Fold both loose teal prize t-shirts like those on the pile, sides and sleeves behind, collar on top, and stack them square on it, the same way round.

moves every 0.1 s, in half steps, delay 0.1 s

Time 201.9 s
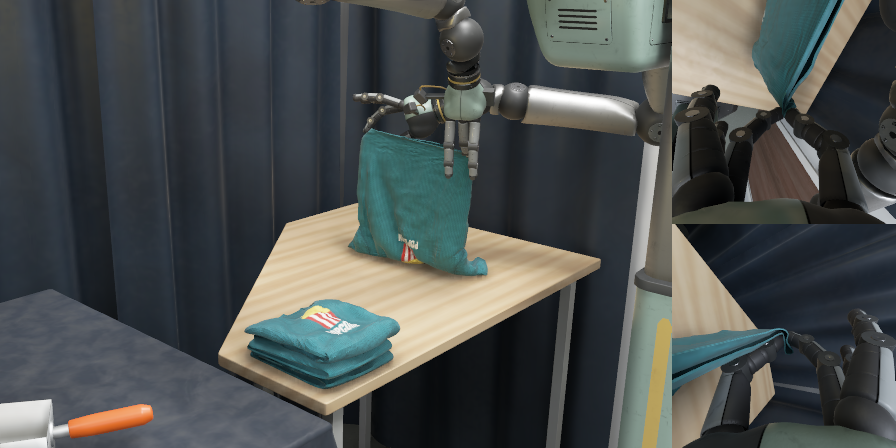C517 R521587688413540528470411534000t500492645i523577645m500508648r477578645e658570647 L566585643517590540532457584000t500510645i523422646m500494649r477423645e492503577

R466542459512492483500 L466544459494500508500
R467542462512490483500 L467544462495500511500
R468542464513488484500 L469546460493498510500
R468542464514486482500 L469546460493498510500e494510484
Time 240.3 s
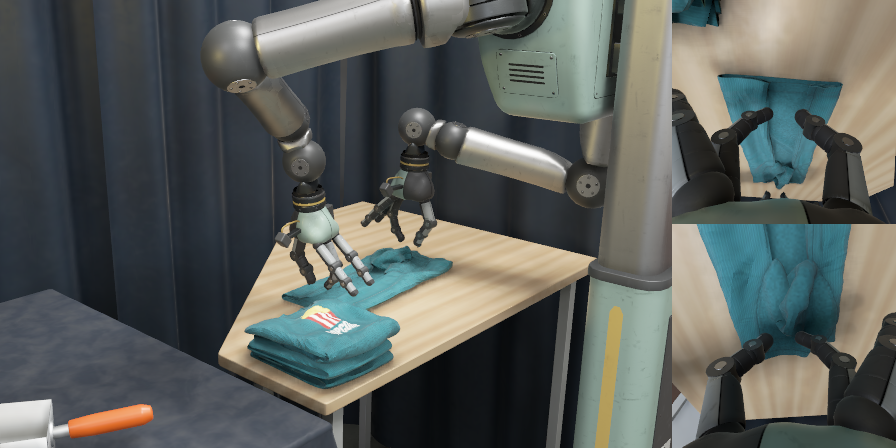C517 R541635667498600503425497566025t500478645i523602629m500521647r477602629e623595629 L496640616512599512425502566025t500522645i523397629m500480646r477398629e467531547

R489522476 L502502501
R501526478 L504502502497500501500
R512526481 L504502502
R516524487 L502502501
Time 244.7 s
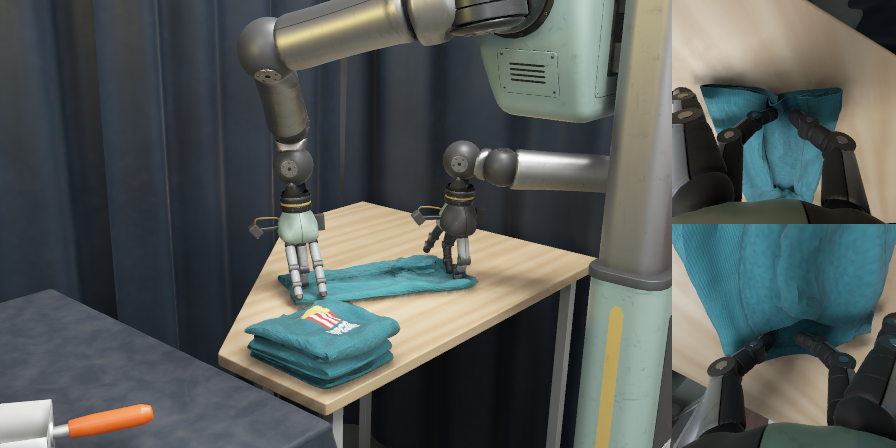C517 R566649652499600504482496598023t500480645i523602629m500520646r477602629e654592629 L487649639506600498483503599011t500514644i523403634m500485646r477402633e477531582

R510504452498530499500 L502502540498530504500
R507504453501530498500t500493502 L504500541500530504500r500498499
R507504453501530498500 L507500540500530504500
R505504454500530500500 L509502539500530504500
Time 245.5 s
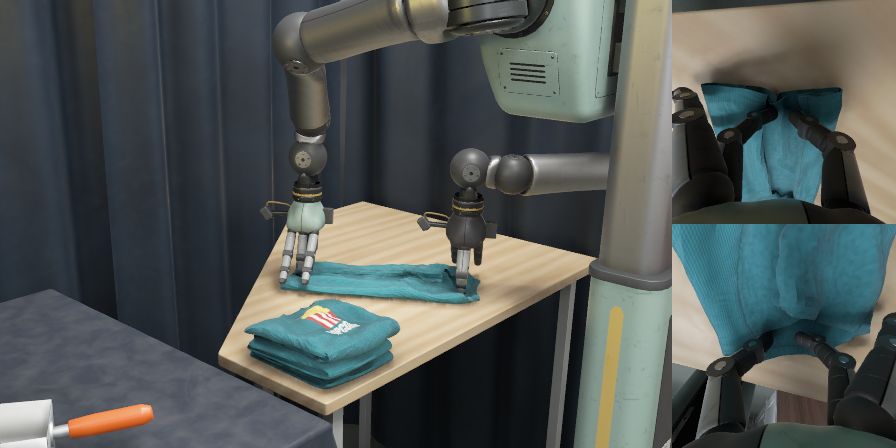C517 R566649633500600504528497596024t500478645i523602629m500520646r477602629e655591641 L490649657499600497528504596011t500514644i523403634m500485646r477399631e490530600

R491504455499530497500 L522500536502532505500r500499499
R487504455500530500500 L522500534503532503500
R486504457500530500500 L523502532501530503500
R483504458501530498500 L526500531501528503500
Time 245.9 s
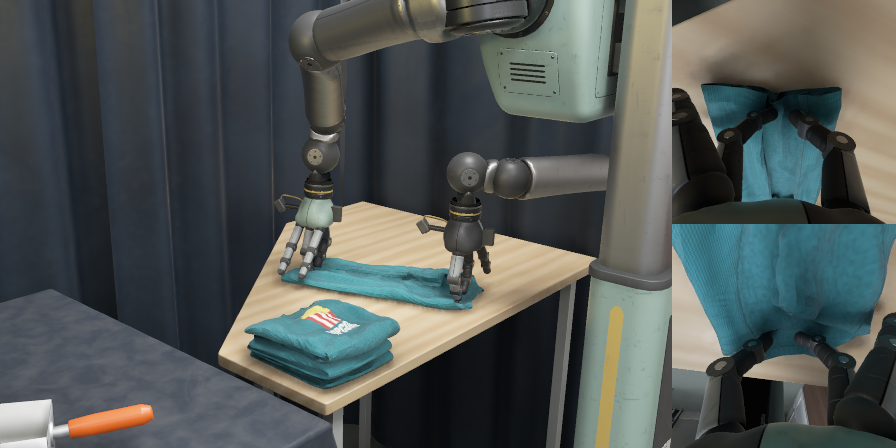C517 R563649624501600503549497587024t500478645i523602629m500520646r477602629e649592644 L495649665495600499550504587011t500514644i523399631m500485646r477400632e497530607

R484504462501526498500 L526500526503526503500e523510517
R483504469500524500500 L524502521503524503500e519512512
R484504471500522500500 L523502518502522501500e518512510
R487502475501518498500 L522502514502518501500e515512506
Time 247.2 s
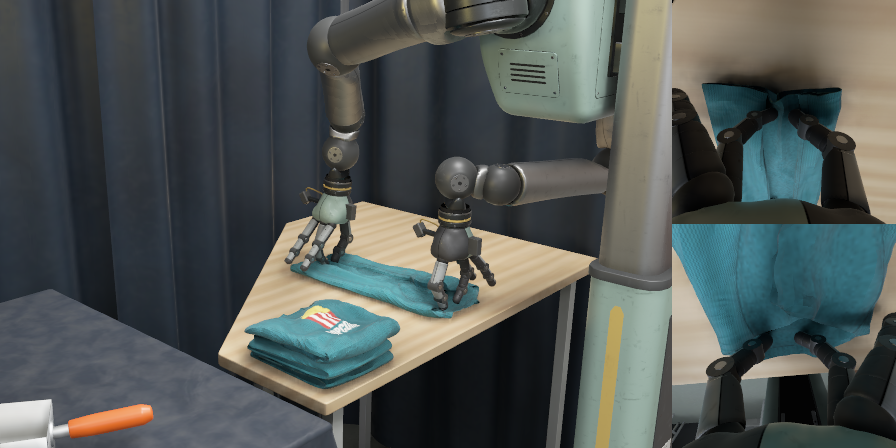C517 R558649615501600502570497572025t500477645i523602629m500520646r477602629e640594644 L502649672493600502570504571012t500515644i523398630m500485646r477399630e502532610

R502502496501500498500t500497501 Lt500509501
Lt500509501i500498498m500494500
Lt500508502i500498498m500495501
Lt500508502
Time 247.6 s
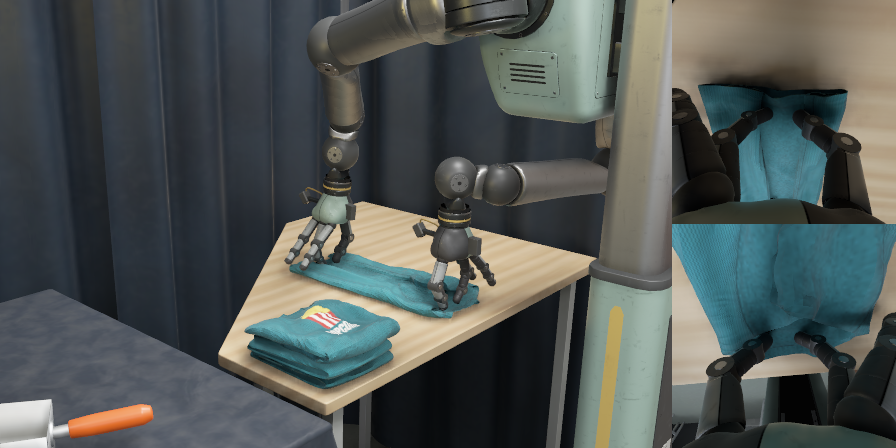C517 R558649615502600503570497572025t500477645i523602629m500520646r477602629e639594644 L502649672493600502570503571024t500520644i523399631m500478646r477397629e502532610

Rt500498501 Lt500508502
hold
R501504498 Lt500508502
Lm500499500
Lt500504502i500498498m500501500
Lt500498500i500499499m500506498r500502502
L503502497t500494499i500503502m500512497r500506505
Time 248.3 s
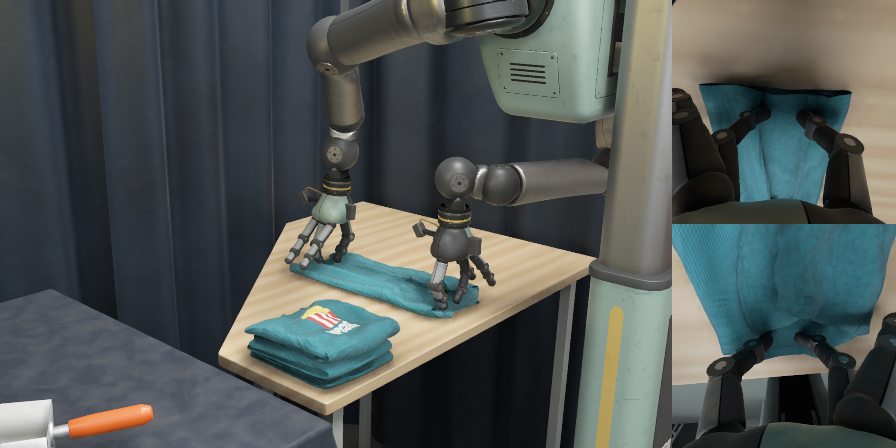C517 R558649615502600502570497572024t500478645i523602629m500520646r477602629e639594644 L502649672493600503570503571027t500523644i523400631m500479646r477398629e502532610

Rt500498500 Lt500493498i500506505m500512496
Li500507505m500507498r500506505
Lt500497500i500504503m500501500r500506505
Lt500499501i500501500m500498502r500506505
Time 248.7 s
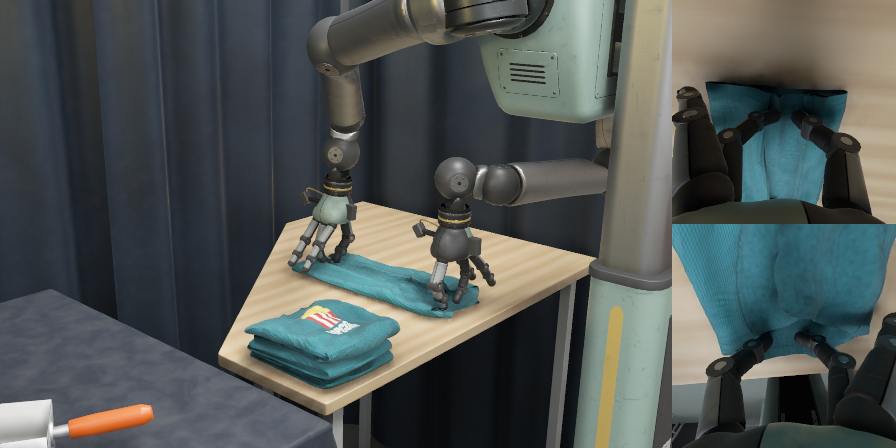C517 R558649615502600502570497572025t500478645i523602629m500520646r477602629e639594644 L502649672493600502570503571011t500517643i523409639m500489643r477404635e502533610

Rt500499501 Lt500501501i500496497m500497502
Li500494496r500499499
Li500493494r500496497
Lt500501501i500493495m500498501r500495496
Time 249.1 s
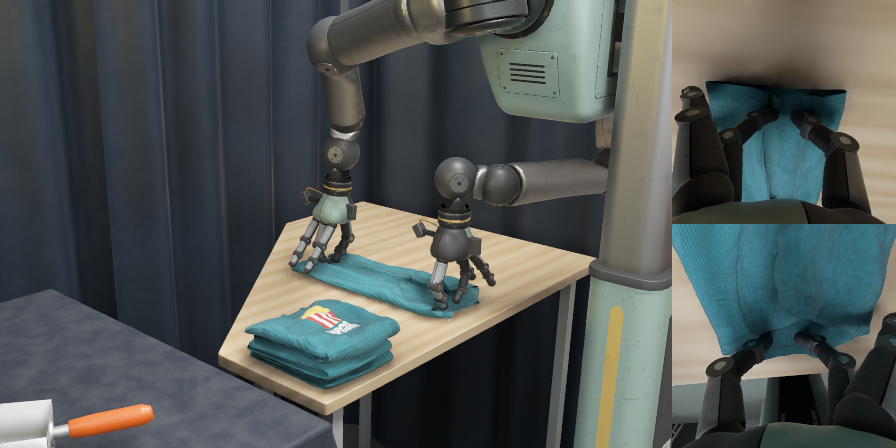C517 R558649615502600502570497572024t500478645i523602629m500520646r477602629e639594644 L502649672493600502570503571013t500517644i523407637m500486645r477407638e502532610

R503500499t500497501m500502500 L499498497i500495496r500496497
R503488499t500494501m500504500 L499490497t500503501i500496497m500496501r500496497
R500474500t500494500e496500498 L499480497t500506501i500496497m500493501r500493494
R498464499t500497500e495500502 L499470497t500507501i500496496m500492501r500493494
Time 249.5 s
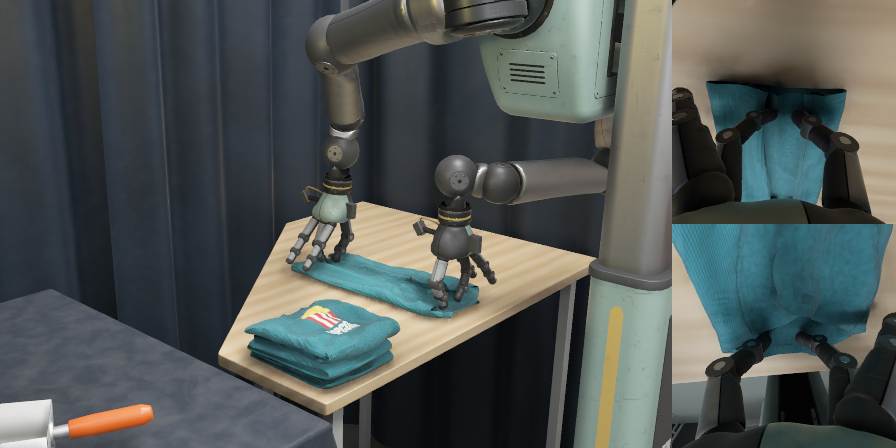C517 R558646615502600503570497572031t500474646i523602629m500523646r477602629e639594644 L502647672493600502570503572019t500519644i523401632m500483646r477403634e501531610

R498458499t500500499e491498507 L502468496m500493500r500496496
R498464504500498500500e489498506 L500472496500498500500t500504500i500497498m500496500r500497497
R498472506500494500500 L497478497501492498500i500498498
R495478507500490500500 L496482494498484495500i500496496
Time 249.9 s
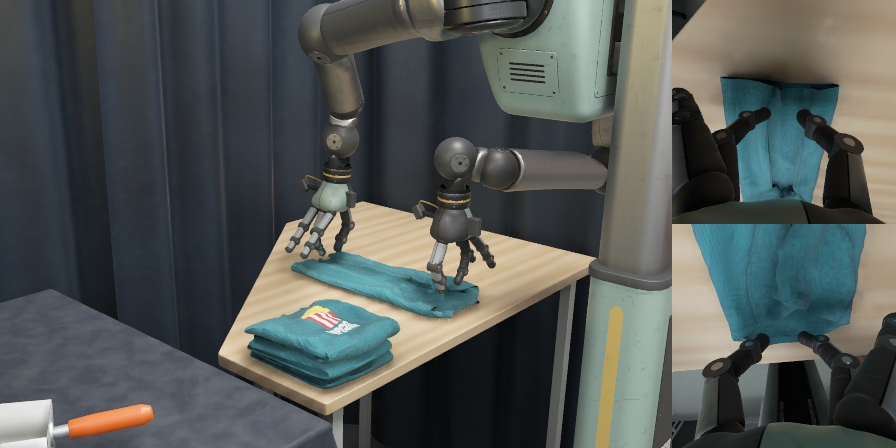C517 R557639616502600503568497573032t500474645i523602629m500524647r477602629e638594646 L502641671493600502568503573031t500525645i523399631m500476646r477398630e498527609

R493484510501486498500 L494484493497478492500i500498498
R492486514501484498500 L492488492497474492500
R490486518500482500500 L490488489498472490500
R489486521500480500500 L486488487498470490500
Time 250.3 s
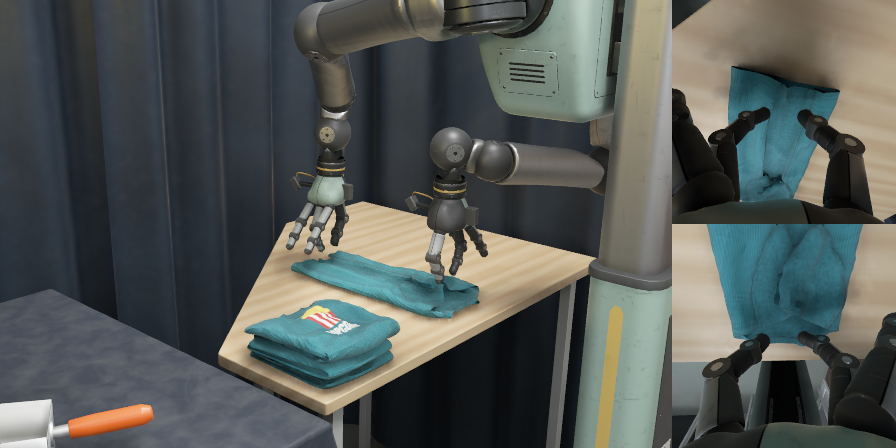C517 R555636619502600503560496580032t500474645i523602629m500524647r477602629e637594646 L500639670498600499555501583031t500525645i523397629m500476646r477398629e497527608

R488486523502480501500 L484488487498470490500
R486488527502480501500 L486490483496470489500
R485490530502480501500 L484490482496468489500
R485492530501480498500 L483492484498468490500
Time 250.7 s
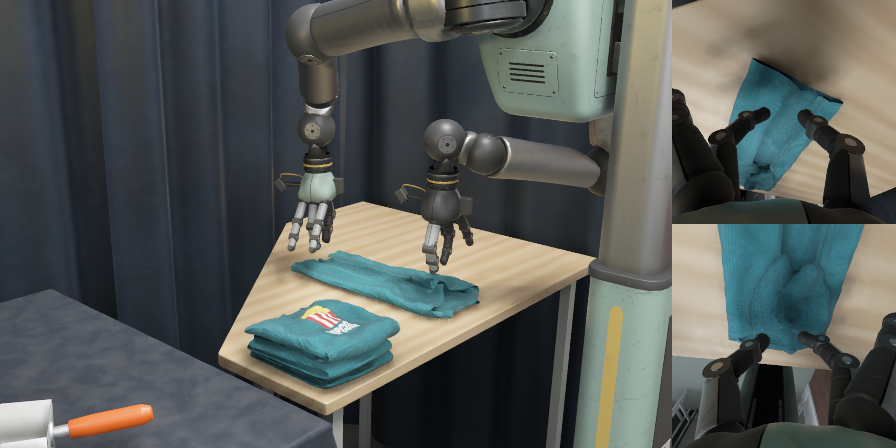C517 R552633626501600504546496589032t500474645i523602629m500524647r477602629e635594645 L496636667508600497531500595031t500525645i523397629m500476646r477398629e493528604

R484492532501480498500 L481494483498468490500
R481494533502480501500 L483494484496470489500
R480494535502480501500 L483494484496470489500
R480496535502480501500 L487496485498470490500
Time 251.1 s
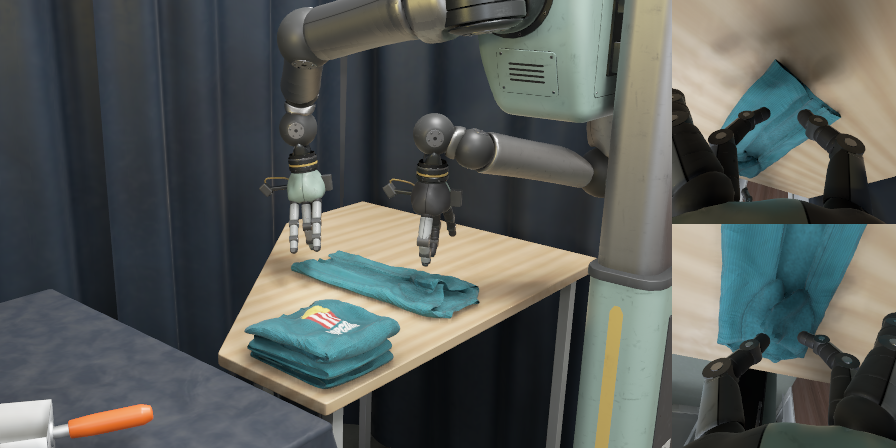C517 R548632632502600504533495594032t500474645i523602629m500524647r477602629e634594644 L492635664515599497511501599031t500525645i523397629m500476646r477398629e490529602

R480498535502480501500 L489496486498470490500
R478498536500478500500 L490498487500468491500
R477498538500476500500 L490498487500468491500
R476498540500474500500 L490498487501470494500
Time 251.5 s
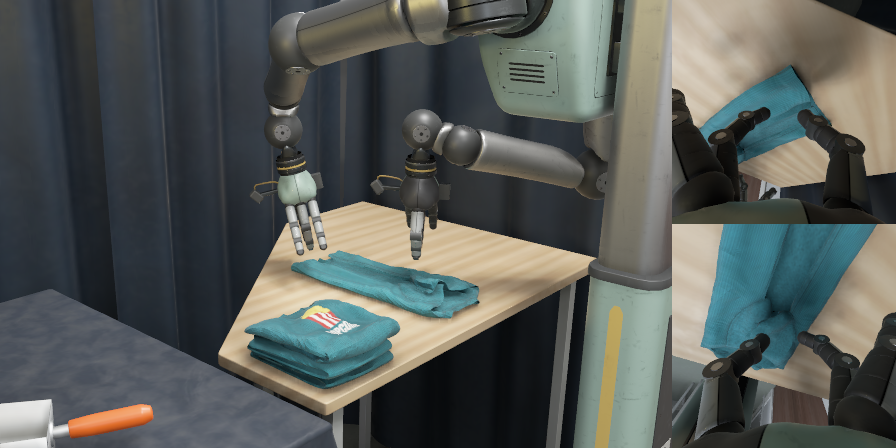C517 R543631642501600504514495599032t500474645i523602629m500524647r477602629e629595641 L489635662524597501484503599031t500525645i523397629m500476646r477398629e486531596

R472498545502472501500 L492498488502468494500
R469500546502472501500 L494500489504468495500
R468500549499472502500 L493500491504468495500
R467500551499474502500 L495500491502468494500
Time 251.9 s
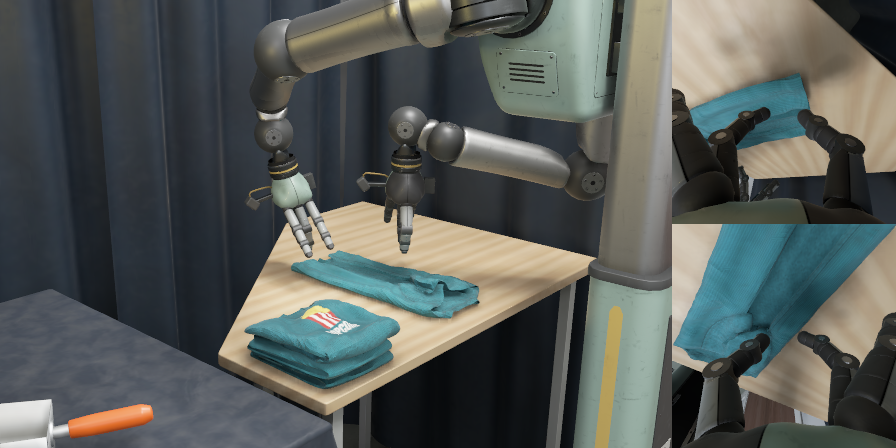C517 R536632652500600504493496600032t500474645i523602629m500524647r477602629e623595639 L487635660526596509460502592031t500525645i523397629m500476646r477398629e481534587

R464502552500472500500 L495500491502468494500
R462502551500472500500 L497500492504468495500
R461502551500472500500 L499502493502468494500
R460502548502474501500 L500502496502470494500
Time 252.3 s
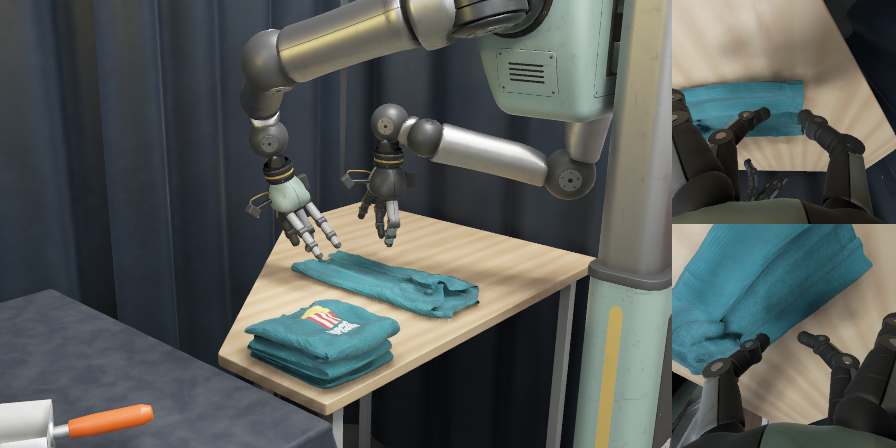C517 R527632664500600503472497596032t500474645i523602629m500524647r477602629e613593639 L486636659527595518439503579031t500525645i523397629m500476646r477398629e477537579

R460502546501476503500 L502502496502474496500
R463506541499478502500 L503502499501480498500
R463508536500482500500 L504504500500486500500
R463512534502484501500 L504506500499490502500
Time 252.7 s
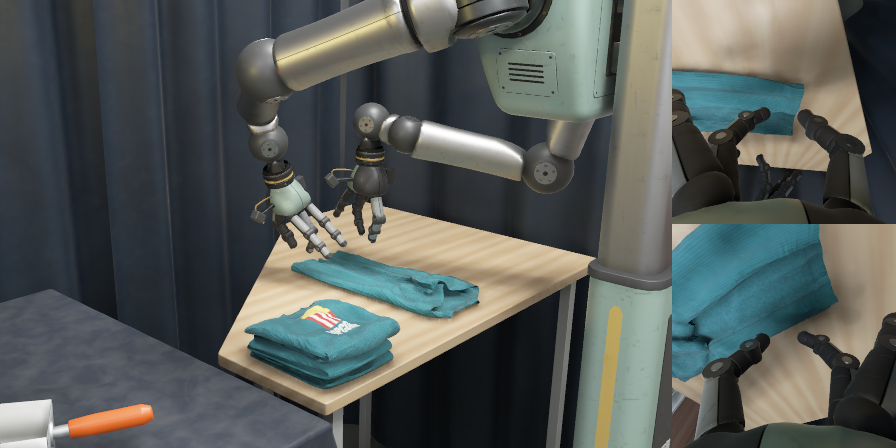C517 R518634674499600503456497590032t500474645i523602629m500524647r477602629e603591642 L486637659525594522427504568031t500525645i523397629m500476646r477398629e476540574

R467514531502486501500 L503506499499492502500
R471514527502488501500 L502504501499492502500
R473512523501490503500 L504504500500492500500
R477510518499490502500 L506504501500494500500
